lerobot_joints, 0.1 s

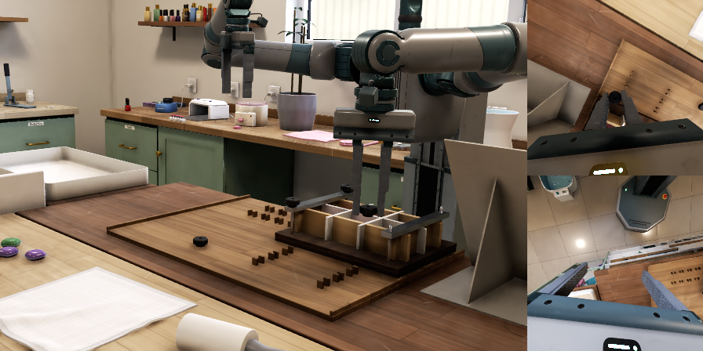R joints 91 45 -60 123 -71 115 -98, 468 -231 274, 0 0 -100, 0 100 0, 128. L joints 112 66 -115 81 -81 87 66, 599 581 148, 0 0 -100, 81 -59 0, 29. Torso joints 703. Base. Camera 1249 1432 425, -46 -87 -21, -89 46 3
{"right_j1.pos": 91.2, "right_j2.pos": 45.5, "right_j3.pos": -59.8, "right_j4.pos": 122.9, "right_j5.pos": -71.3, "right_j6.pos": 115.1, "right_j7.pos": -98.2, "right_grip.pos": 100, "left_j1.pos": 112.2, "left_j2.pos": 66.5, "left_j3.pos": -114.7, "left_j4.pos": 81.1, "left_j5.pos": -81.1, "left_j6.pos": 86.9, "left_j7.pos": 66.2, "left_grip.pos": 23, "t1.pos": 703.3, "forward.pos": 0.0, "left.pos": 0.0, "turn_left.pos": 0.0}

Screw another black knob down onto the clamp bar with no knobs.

{"right_j1.pos": 90.9, "right_j2.pos": 45.6, "right_j3.pos": -59.9, "right_j4.pos": 123.1, "right_j5.pos": -71.5, "right_j6.pos": 115.0, "right_j7.pos": -98.2, "right_grip.pos": 100, "left_j1.pos": 114.5, "left_j2.pos": 69.0, "left_j3.pos": -116.5, "left_j4.pos": 87.7, "left_j5.pos": -81.6, "left_j6.pos": 86.8, "left_j7.pos": 105.2, "left_grip.pos": 0, "t1.pos": 705.6, "forward.pos": 0.0, "left.pos": 0.0, "turn_left.pos": 0.0}
